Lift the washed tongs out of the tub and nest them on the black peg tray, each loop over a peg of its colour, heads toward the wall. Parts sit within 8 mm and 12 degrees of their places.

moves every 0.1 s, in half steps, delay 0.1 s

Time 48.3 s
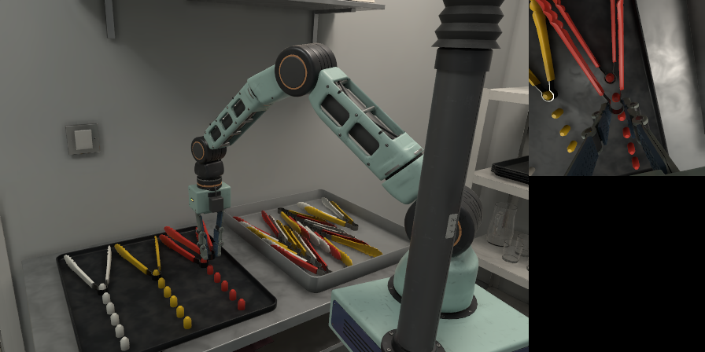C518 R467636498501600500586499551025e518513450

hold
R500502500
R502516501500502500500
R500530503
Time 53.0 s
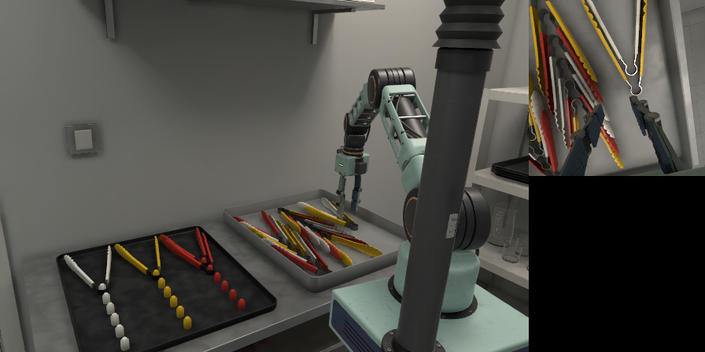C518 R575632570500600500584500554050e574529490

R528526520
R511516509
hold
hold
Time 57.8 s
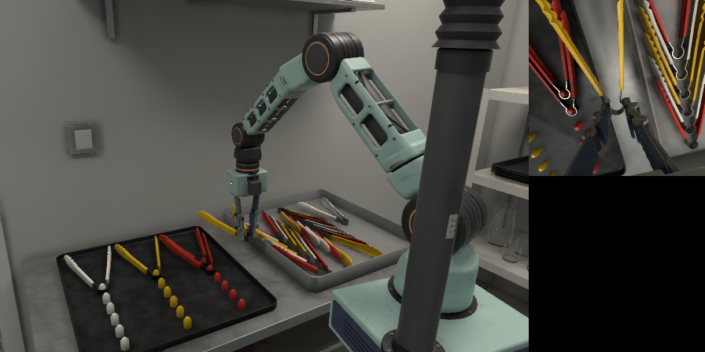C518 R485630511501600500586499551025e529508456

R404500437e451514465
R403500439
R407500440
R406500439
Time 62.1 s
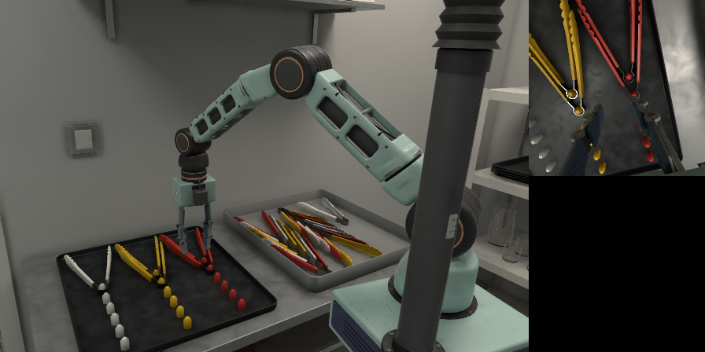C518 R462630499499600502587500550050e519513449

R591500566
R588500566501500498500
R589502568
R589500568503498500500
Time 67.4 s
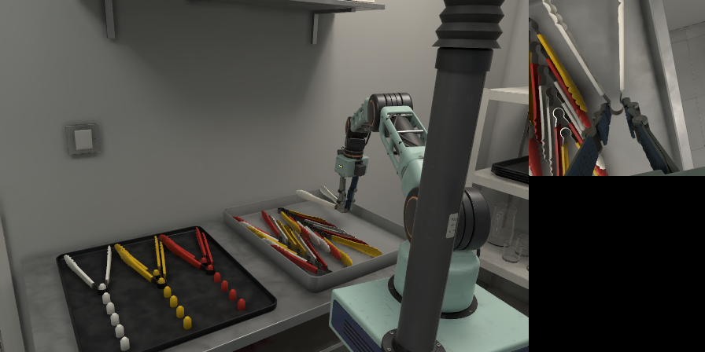C518 R569633580496600506584500554025e570532491

R411490435
R411500435
R408500433
R408498433499502502500
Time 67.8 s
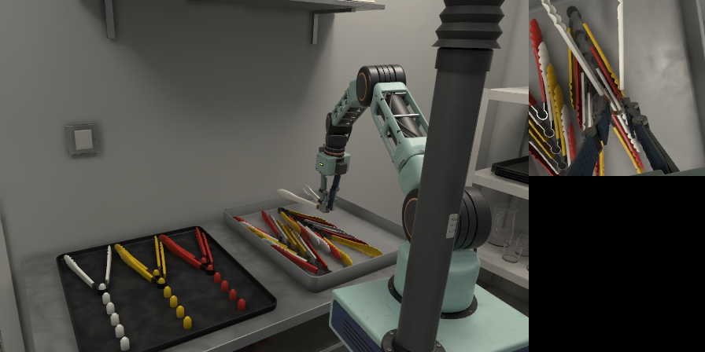C518 R550630566497600506584499554025e560519483

R411500435
R408500435
R409500434
R409500434500500500500e449478461
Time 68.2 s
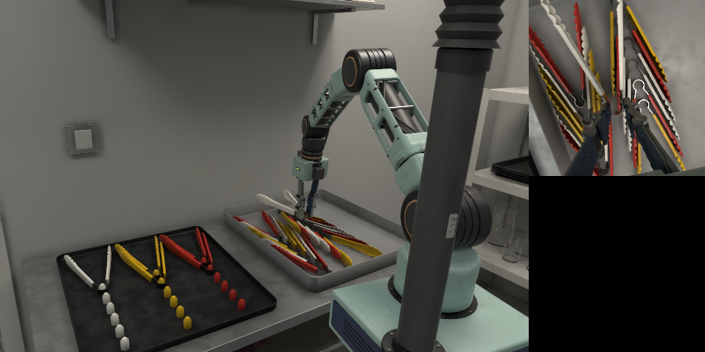C518 R530630552496600506585500553025e551512474

R411500435
R411500435
R411500435
R408500435499500502500
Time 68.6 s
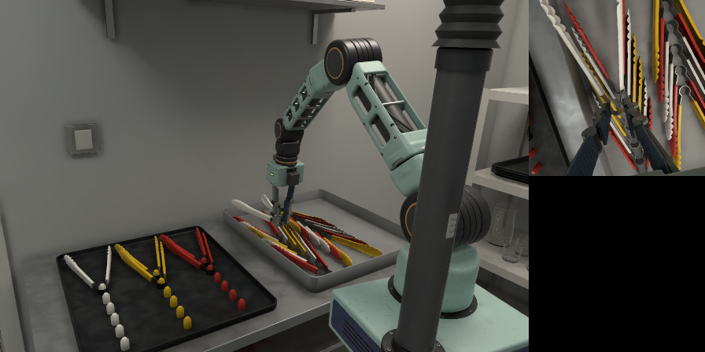C518 R511630537497600507585499553025e541509466

R409500434
R408500433
R411500435
R409500434499502502500
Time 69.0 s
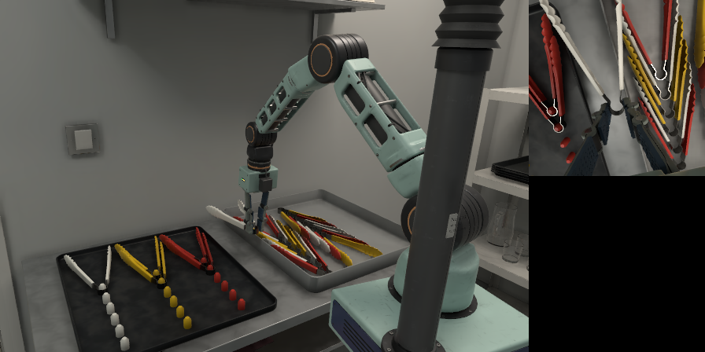C518 R491630523496600506585500552025e531508458

R411500435
R411500435
R408500433
R408500433
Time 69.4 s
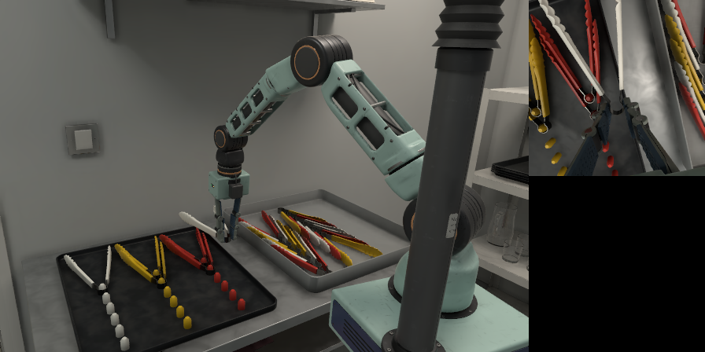C518 R472630508496600506586500552025e522510451

R410498437502500501500
R411500435
R409500434
R409500434
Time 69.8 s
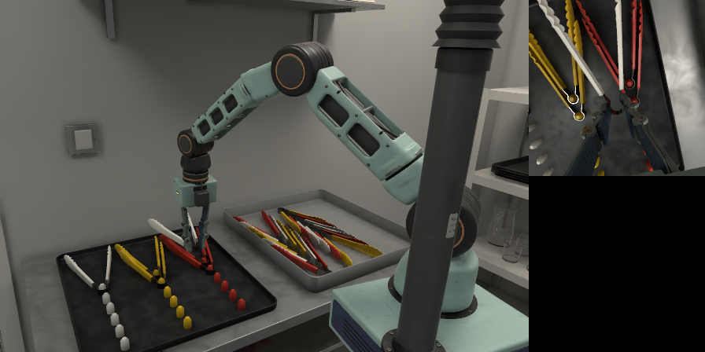C518 R452630494497600507586500552025e513515443

R409500434
R411500435499502502500
R409500434
R411502435
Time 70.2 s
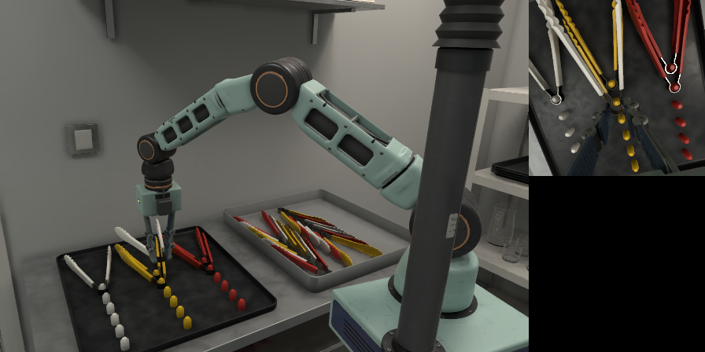C518 R432630479497600506586500551025e503524437

R411506435
R422514444502500501500
R434522451
R453526466
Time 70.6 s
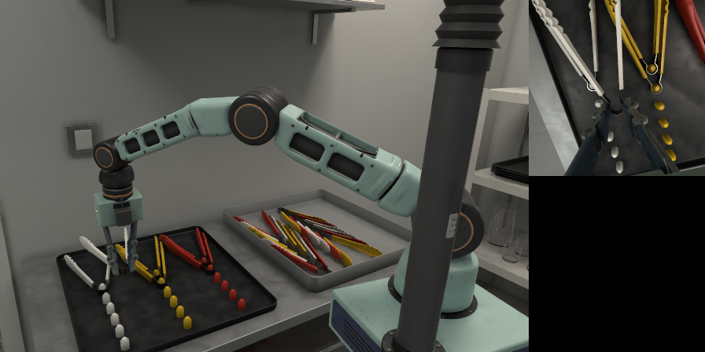C518 R414632466497600507586499551025e494538432

R471524482
R488516493
hold
hold
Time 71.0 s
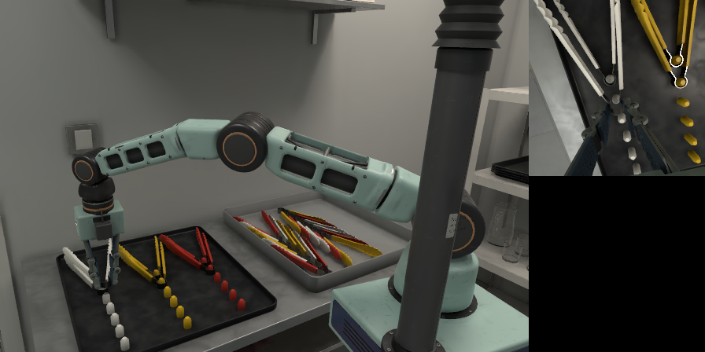C518 R409637462497600507586500551025e492544431

R500498500
R498502499
R497514500500504500500
R497528500502506501500
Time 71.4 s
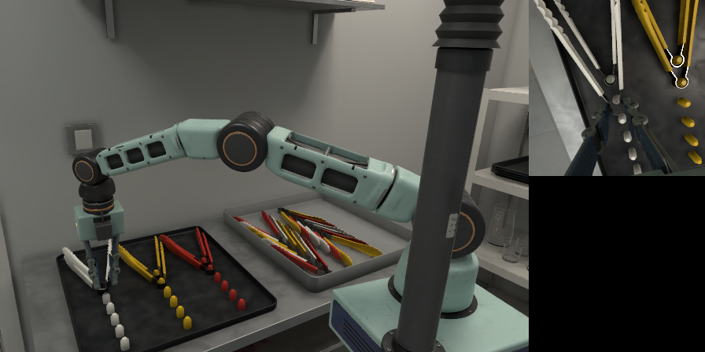C518 R409637462496600507586500550025e492545431

R499538502
R500540500
R499536502
R499528502
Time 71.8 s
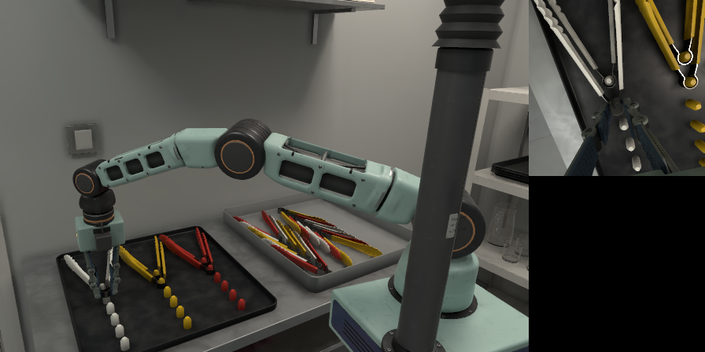C518 R409645462496600507587500548025e491549431

R500514500
R500504500
hold
hold
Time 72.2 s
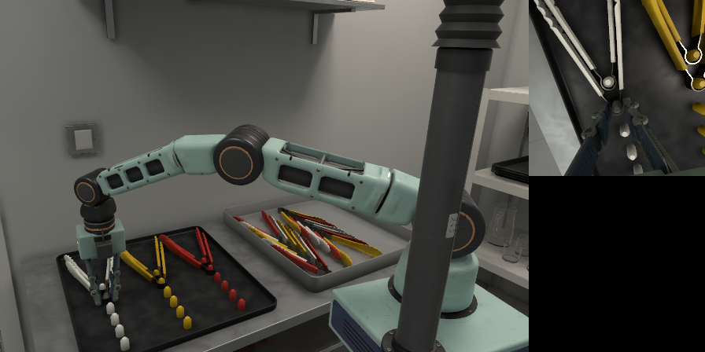C518 R409648462496600507587500548025e491550431

R500498500498500499525
hold
hold
hold
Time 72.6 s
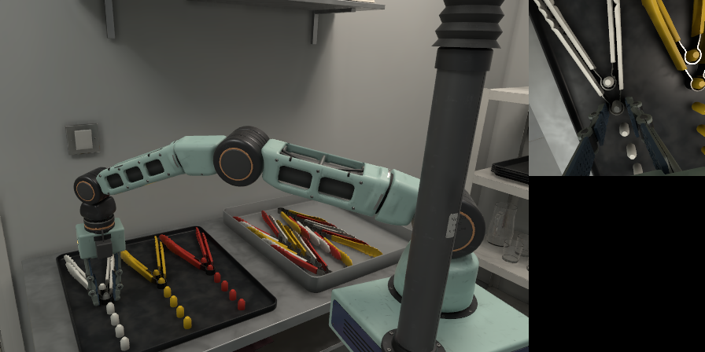C518 R409648463496600507588500548046e491551432

hold
hold
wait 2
R500482500
R503462500
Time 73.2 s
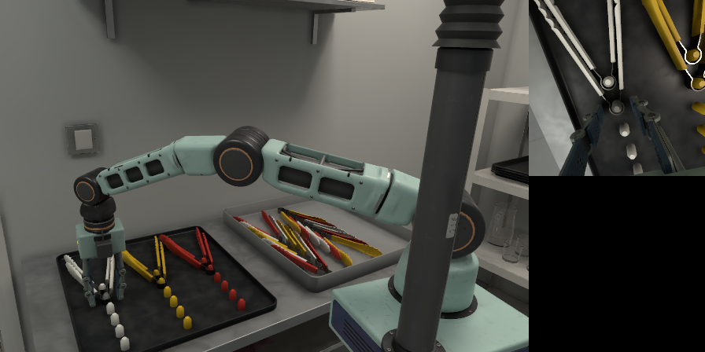C518 R409647463496600507588500548050e491550432

R512440502
R526430506
R554438513
R582456520
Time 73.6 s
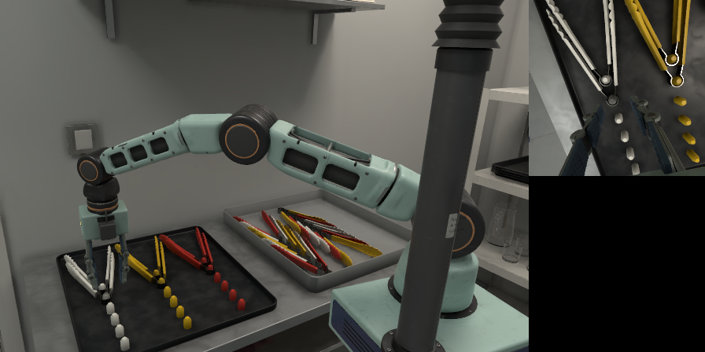C518 R415633464496600507587500548050e496535431

R598476523498498499500e551404498
R602490524
R603500525498500496500
R606502525498500496500
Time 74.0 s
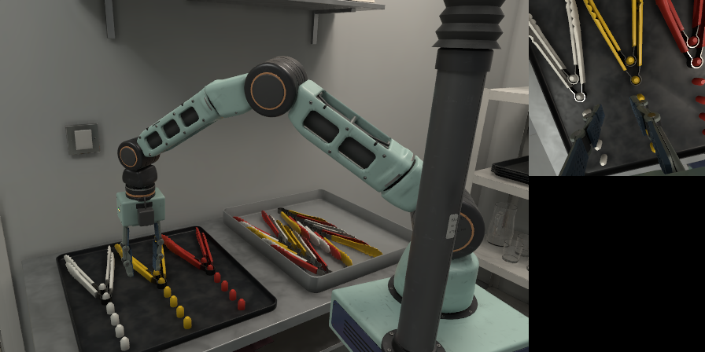C518 R436630469496600506587501549050e507516431

R603502522497498497500
R603500522
R605500523498498496500
R603500525
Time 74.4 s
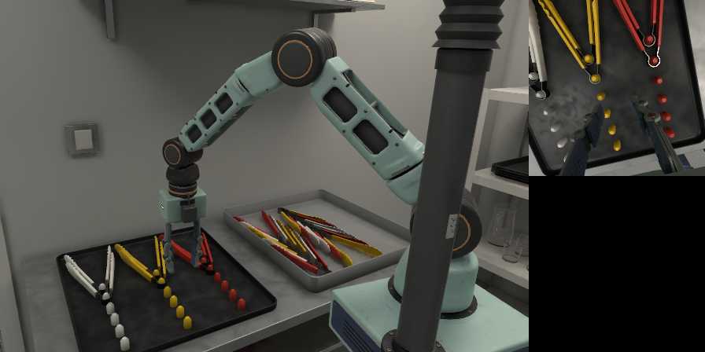C518 R459630474497600504586501550050e519505434

R603502525
R603502525497500497500
R603500525497498497500
R601500525
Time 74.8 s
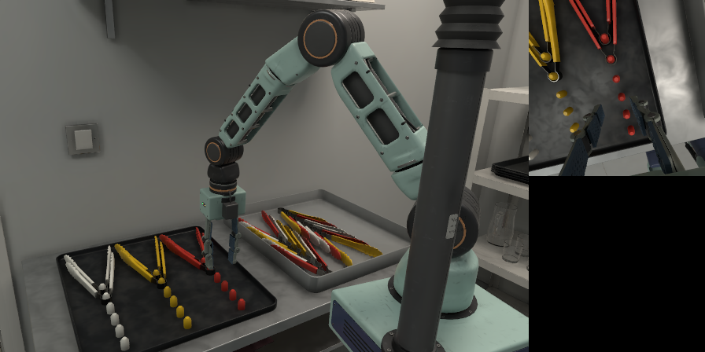C518 R481630480497600503586501551050e530497438

R603500525
R605500523498500496500
R605500523498498496500
R602500524
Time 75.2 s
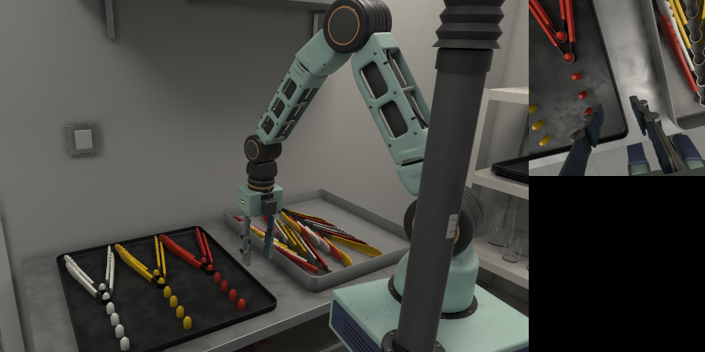C518 R504630485498600502585500552050e541492440

R603500525
R603500525497500497500
R603502525497498497500
R602504524
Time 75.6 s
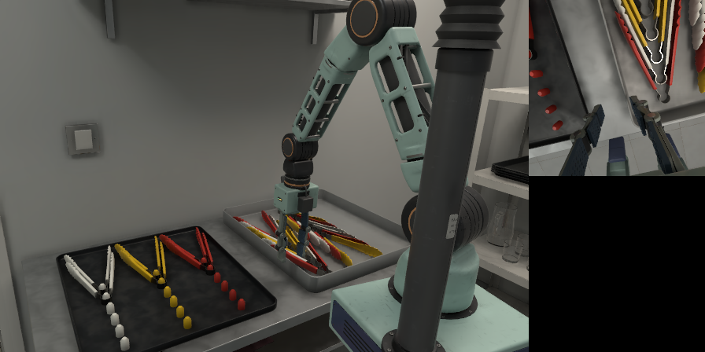C518 R526630490499600501585501553050e551490443

R593508522500498497500
R577512519
R555518514
R536520509
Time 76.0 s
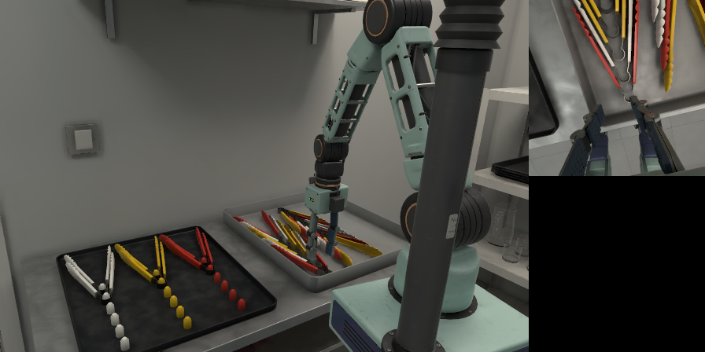C518 R543633494499600500584501554050e558490447

R517512504
R504504501
hold
hold
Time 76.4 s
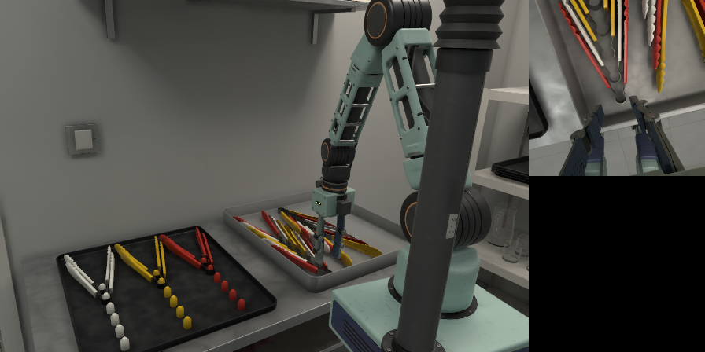C518 R545634495500600500584500554050e558490449

R507534504
R515564504
R512566504
R502544501
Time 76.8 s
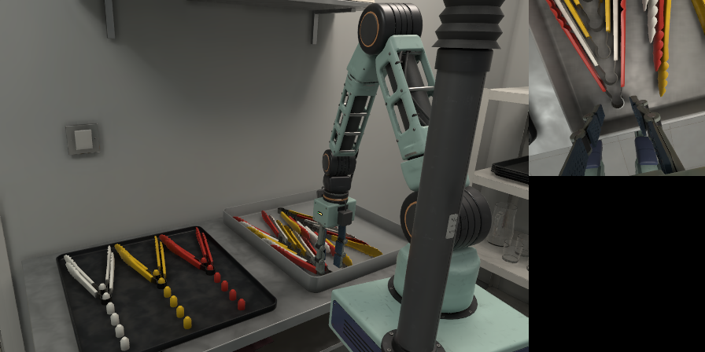C518 R547645496500600500585500553050e556496457

R500524500
hold
R500500500
hold
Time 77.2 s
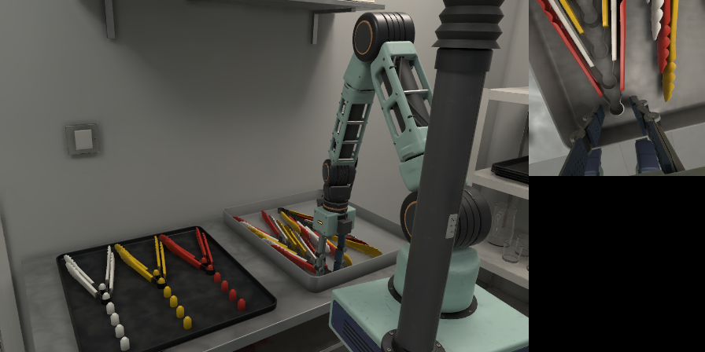C518 R547648496500600500584500553050e556498460

R498500499500500500460
R500500500498500499460
R500500500498500499460
hold
hold
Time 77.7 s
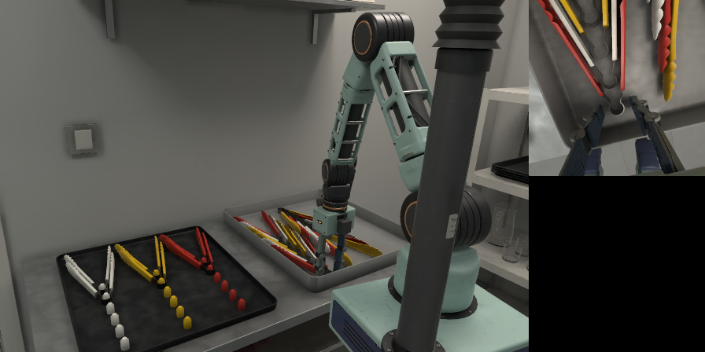C518 R547648495500600500585500553047e555498460

R501500498500500500460
R500500500500500500469
R500500500
hold
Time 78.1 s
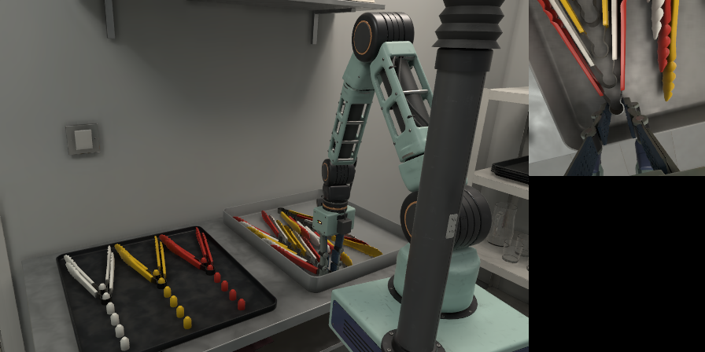C518 R547648495500600500585500553025e555498460

hold
hold
hold
R500480500
R500460500
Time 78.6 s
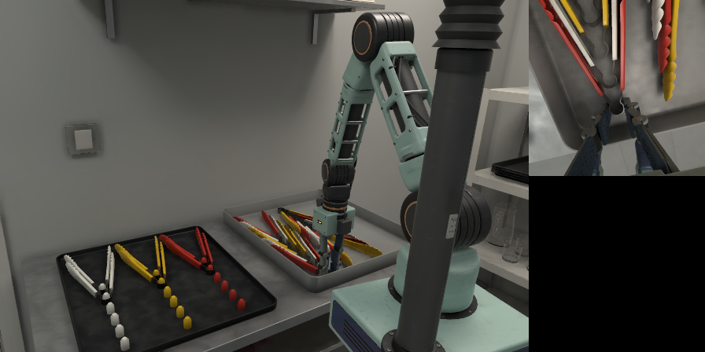C518 R547647495500600499584500553025e555497458

R497446500
R490444500
R461444497500500500500
R431448493
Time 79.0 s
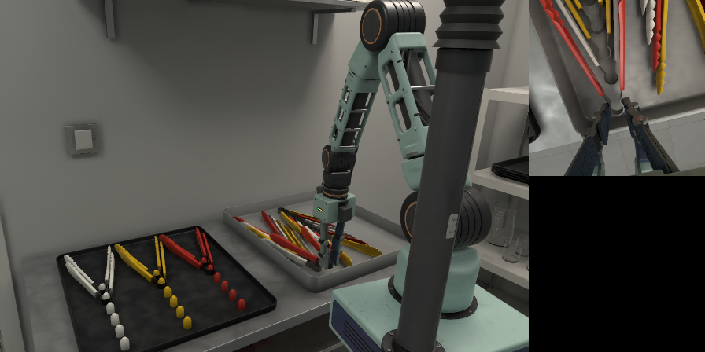C518 R545636495500600500585500553025e557491449

R411466492
R403486493500502500500
R397498491e449512492
R398500489
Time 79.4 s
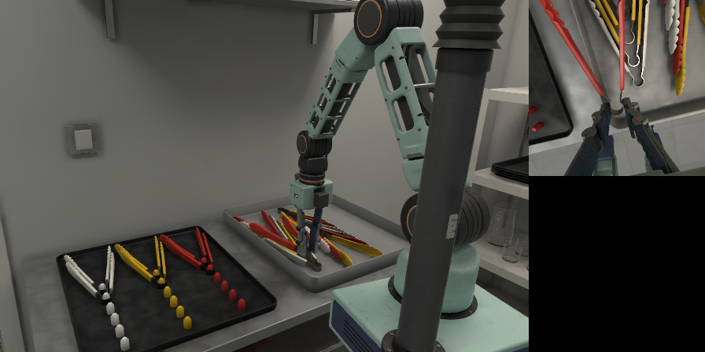C518 R526629494501600500585499553025e548491444

R398500489502502501500
R398500492
R398500492
R398500492500502503500
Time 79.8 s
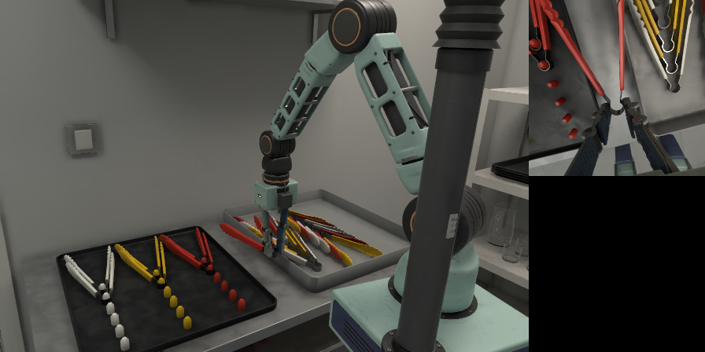C518 R504630492501600501585498552025e537496443

R400504490
R402506490
R411514492500502500500
R427520495
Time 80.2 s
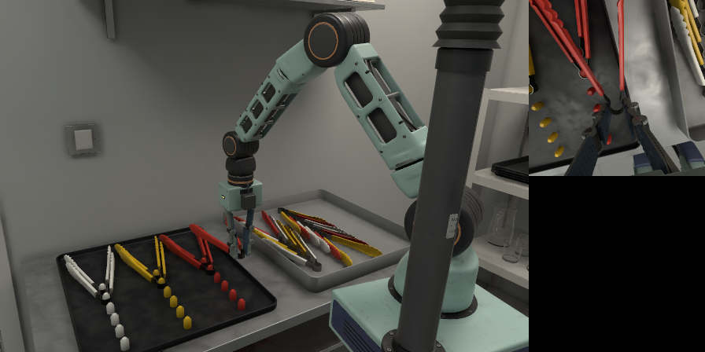C518 R482631490501600500586499551025e526503444

R448524497
R470524499
R487516500
hold
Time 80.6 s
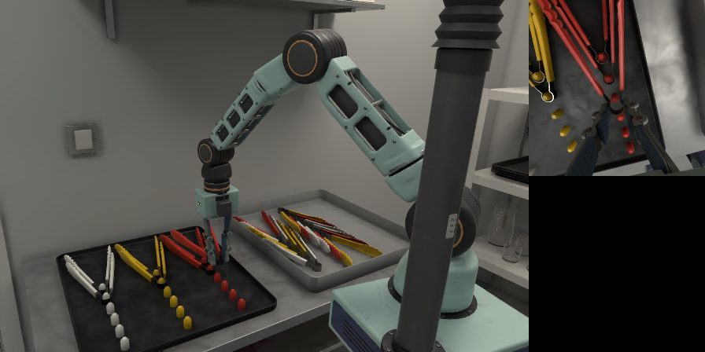C518 R472636489502600500586498550025e521508445

R500498500
R501498498502500501500
hold
hold
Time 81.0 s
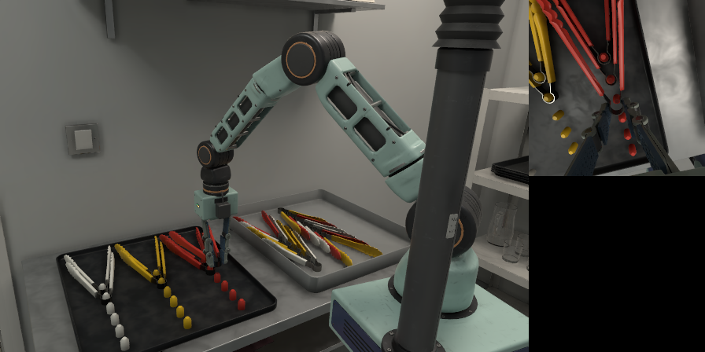C518 R472636489501600501586499550025e521507445

R500516500
R501534498
R501542498
R500540500
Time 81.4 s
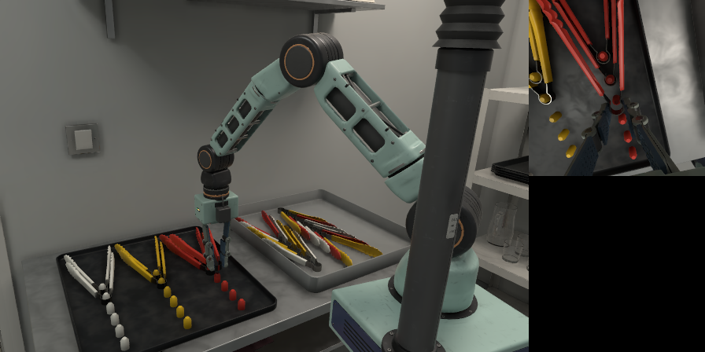C518 R473641489501600501586499550025e519510446

R500536500
R500528500
R500514500
hold
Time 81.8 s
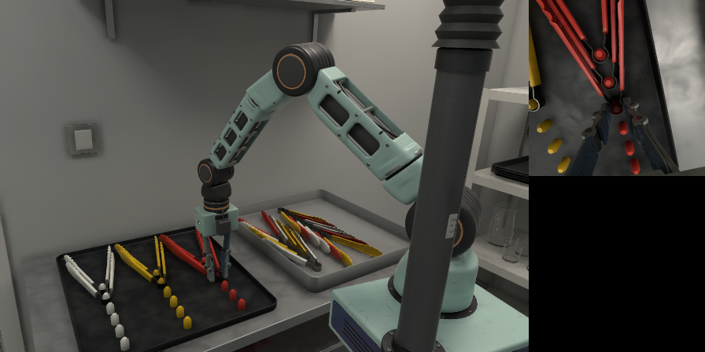C518 R473648489501600501586499550025e517513448

hold
R500500500500500500525
hold
hold
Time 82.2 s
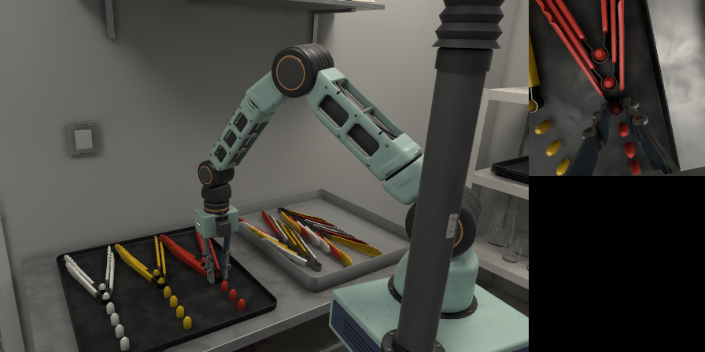C518 R473648489501600501586499550032e517513448

hold
hold
hold
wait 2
R500482500
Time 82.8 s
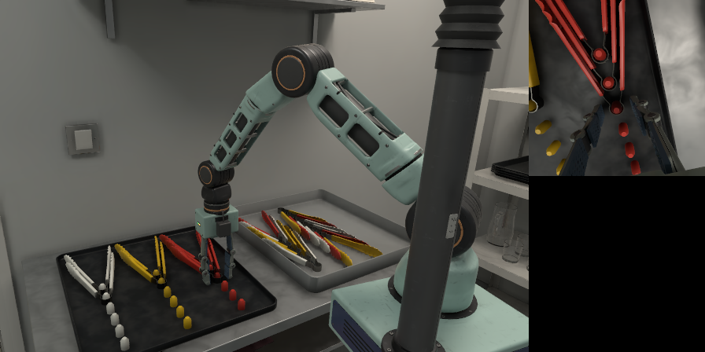C518 R473648489501600501586499550050e517513448

R503460500
R512440502
R523430506
R553436515499498502500
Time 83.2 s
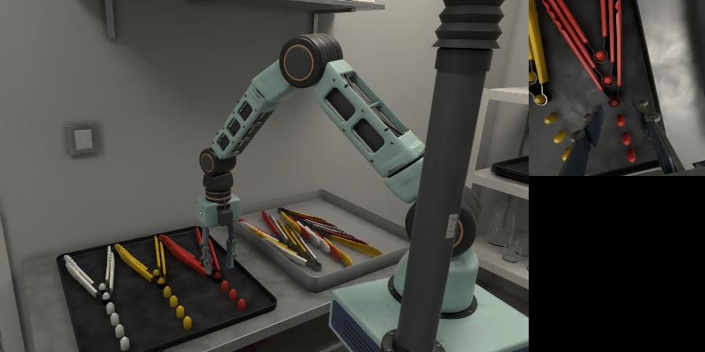C518 R475636489501600501586499550050e523506445

R580452519
R598474526
R599492524
R603500525500498497500
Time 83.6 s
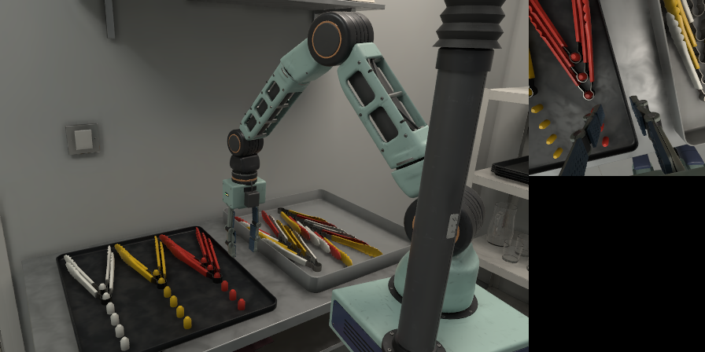C518 R497629494500600500586500551050e535498446

R605500526
R605500526498498499500
R601502525
R603504525500498500500
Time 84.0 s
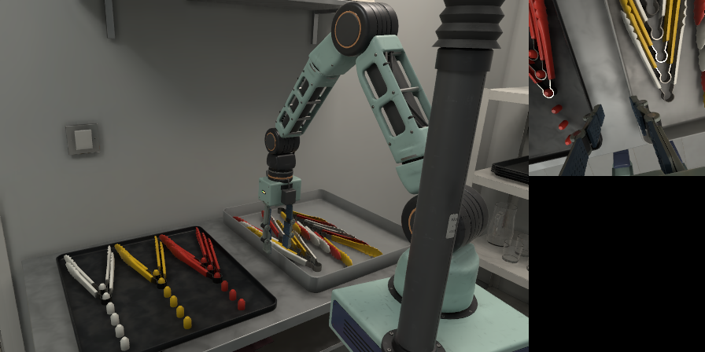C518 R517629499500600500585500552050e546494448

R602508524
R590512522
R576520521500498497500
R554526513e506510521
